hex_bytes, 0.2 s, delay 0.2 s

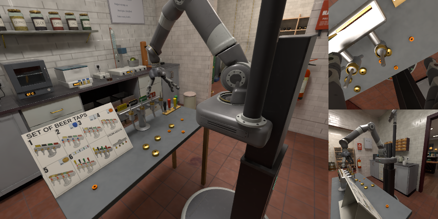R -50 343 1052, 8 100 2, 97 -8 25, 152, tips 0 -91 177, 30 125 157, 0 90 178, -30 124 157. Base. Camera 1392, -3 42 91, 100 6 0

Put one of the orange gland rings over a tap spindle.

6958E97458008008002878008398008008008008007B47FA800800800800800800
